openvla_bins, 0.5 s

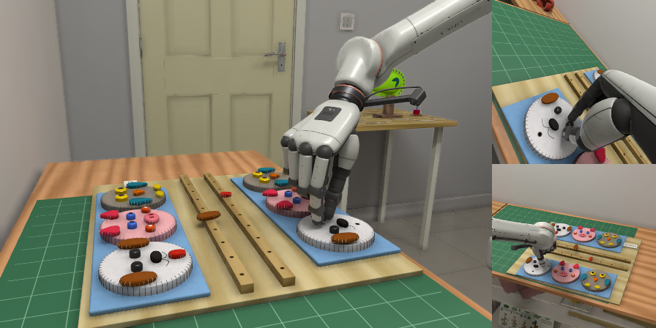R 133 81 722, -6 98 20, -66 11 -74, 2, tips 21 50 177, 23 83 179, 9 64 91, -14 60 82, -31 59 74. Base. Camera 321, 1 -96 -26

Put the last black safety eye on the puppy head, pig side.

128 128 128 128 128 128 17 128 125 128 128 133 127 128 128 128 128 128 128 128 128 128 128 128 128
